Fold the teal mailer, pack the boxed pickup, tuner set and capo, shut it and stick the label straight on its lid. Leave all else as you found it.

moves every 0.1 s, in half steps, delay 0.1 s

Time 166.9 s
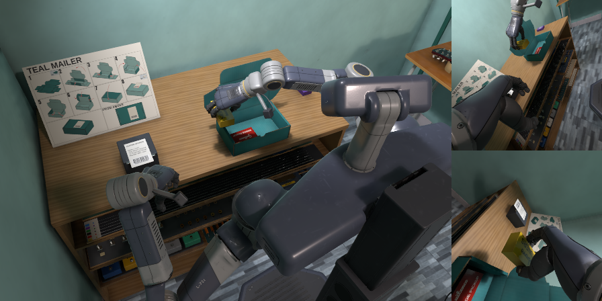C548 R508704473479588543405491471045t514514624i524574625m506574625r490543556l478542551e616678478 L469700386502600508472509404059t515490624i524416625m507416625r490460567l479462559e471710311

B488482472
B494492487
hold
hold
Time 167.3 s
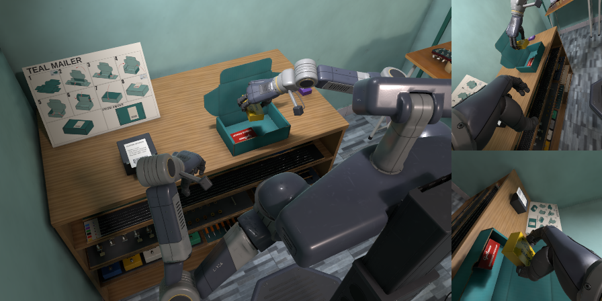C548 R529704478483588545402491480045t514514624i524574625m506574625r490543556l478542551e637678473 L483700395503600508463508407059t515490624i524416625m507416625r490460567l479462559e477710320

hold
hold
hold
hold
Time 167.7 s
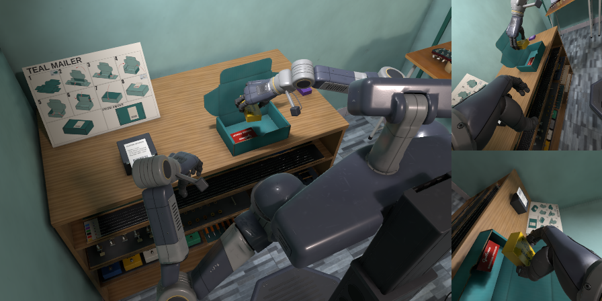C548 R527705478483588545402492480045t514514624i524574625m506574625r490543556l478542551e636678473 L481701395503600508464509407059t515490624i524416625m507416625r490460567l479462559e477710320

hold
Rt501522496
hold
R504498499
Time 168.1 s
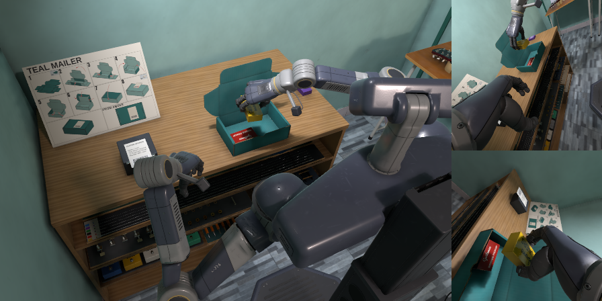C548 R528705478483588545402491480045t514514624i524574625m506574625r490543556l478542551e636678473 L481700395503600508463509407059t515490624i524416625m507416625r490460567l479462559e477710320

R520512517500494500500
R542534543500486500500
R556546561500482502500
R558548563500482502500
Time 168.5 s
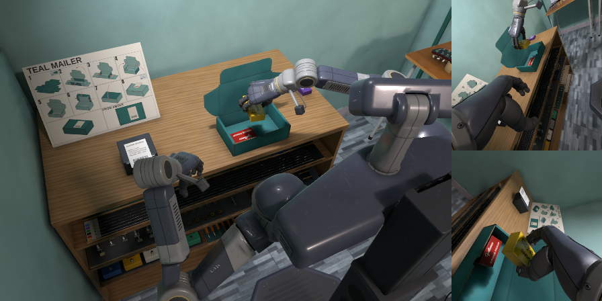C548 R532708482481588544403492475045t515514624i524574625m506574625r490543556l478542551e641682473 L481701395503600508464509407059t515490624i524416625m507416625r490460567l479462559e477710320

R556548561500482500500e543548484
R554548558500480500500e535544483
R539532540500486500500
R518512515
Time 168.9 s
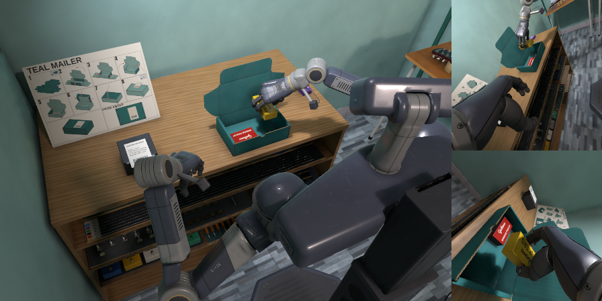C548 R543720496474588540408491462045t515514624i524574625m506574625r490543556l478542551e652694469 L481700395503600508463509407059t515490624i524416625m507416625r490460567l479462559e477710320

hold
hold
hold
hold
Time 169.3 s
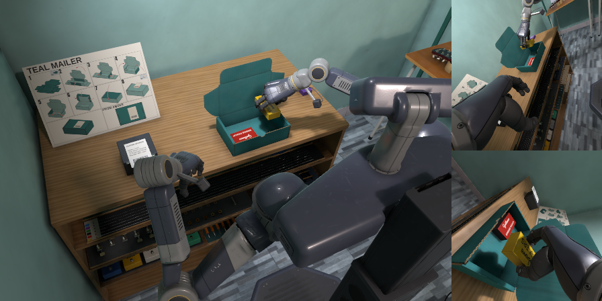C548 R545722498474588540409491460045t515514624i524574625m506574625r490543556l478542551e653696469 L481700395503600508463509407059t515490624i524416625m507416625r490460567l479462559e477710320

R501534496
R501570496
R501580496e500542488
R502572498e502534488
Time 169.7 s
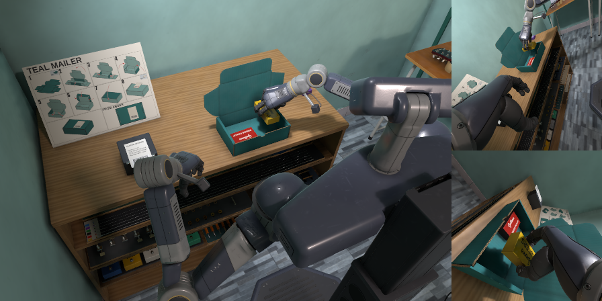C548 R545729498474588540409491460045t515514624i524574625m506574625r490543556l478542551e653701467 L481700395503600508463509407059t515490624i524416625m507416625r490460567l479462559e477710320

R502556498e499530490
R503542496e497524492
R503532496e497518493
R502524498e499514494
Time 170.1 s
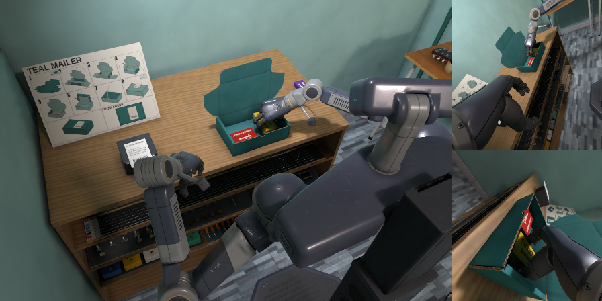C548 R545743498474588540409491460045t515514624i524574625m506574625r490543556l478542551e653708465 L481700395503600508463509407059t515490624i524416625m507416625r490460567l479462559e477710320

R502514498e498508498
hold
hold
R502498498
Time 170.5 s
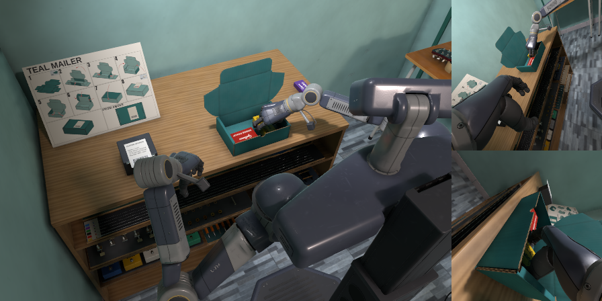C548 R545747498474588540409491460045t515514624i524574625m506574625r490543556l478542551e653709464 L481700395503600508463509407059t515490624i524416625m507416625r490460567l479462559e477710320

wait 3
R502500498
hold
Rt502522496i499490498m500489498
hold
hold
Rt501511499i499495500m500494499
Rt499500500i500499500m500500499
Rt500499500i500501500m500501500
Rt500498500i500503500m500503500
Rt500497500i500504500m500504500
Rt500495500i500507500m500508500r500499502l500499501
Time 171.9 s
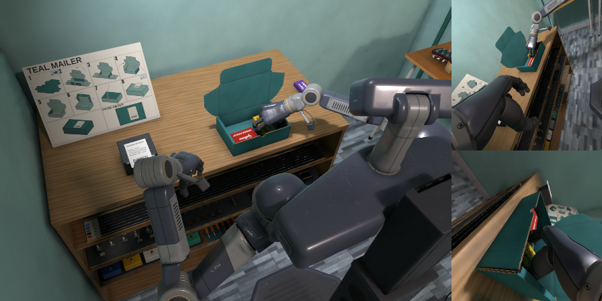C548 R545747498474588540409491460049t514512624i524576625m507576626r490543556l478542551e653710464 L481700395503600508463509407059t515490624i524416625m507416625r490460567l479462559e477710320

Rt501495500m500506500r501497503l501498505
Rr500498506l500499503
Rr500499504l501498503
Rl501498503
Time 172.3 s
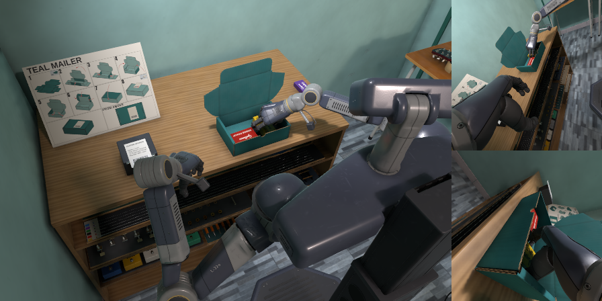C548 R545747498474588540409491460060t514508625i524583625m507583626r490540561l478540555e653709464 L481700395503600508463509407059t515490624i524416625m507416625r490460567l479462559e477710320

Rt502498499m499501499r500500502
Rt502499499r500500502
R502490498r500500502l500500502
R502476498m500501500r500500502
R502450500t500499500r500500502
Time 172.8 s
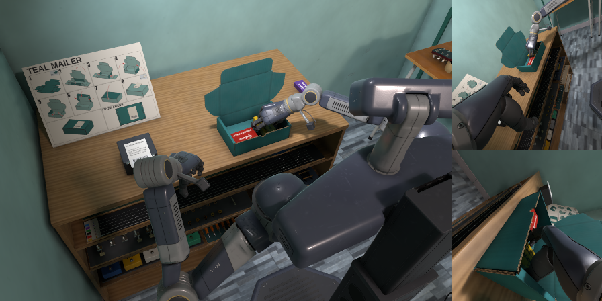C548 R545746498474588540409491460060t516508624i524583625m506583625r490540564l479538558e653709464 L481700395503600508463509407059t515490624i524416625m507416625r490460567l479462559e477710320

R502424500r500500502l500501501e498460516
R502408498t499502501e499448518
R502402498t499503501e495446518
R500424498m500499500e494458513
